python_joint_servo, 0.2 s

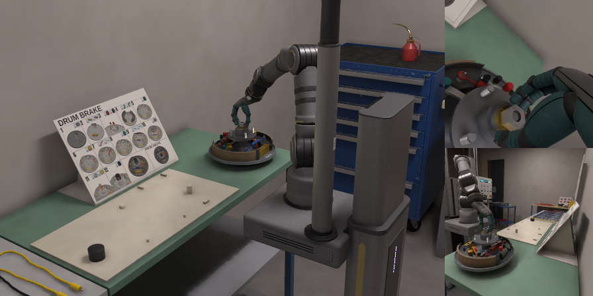R joints 57 15 21 105 20 30 -43, 460 -246 1001, -3 0 -100, 98 -18 -3, 35, tips 13 16 104, 20 63 105, 6 63 105. Torso joints 548. Base. Camera -596 1320 1689, 55 -74 -38, -81 -58 -3
arm.servo_j([0.999, 0.258, 0.365, 1.841, 0.357, 0.528, -0.750])
arm.gripper.move(0.035)
arm.move_thumb(0.013, 0.016, 0.104)
arm.move_index(0.020, 0.063, 0.105)
arm.move_middle(0.006, 0.063, 0.105)
torso.move(0.548)
base.move(0.000, 0.000, 0.000)

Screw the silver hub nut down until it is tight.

arm.servo_j([1.178, 0.496, 0.528, 1.552, 0.443, 0.953, -1.426])
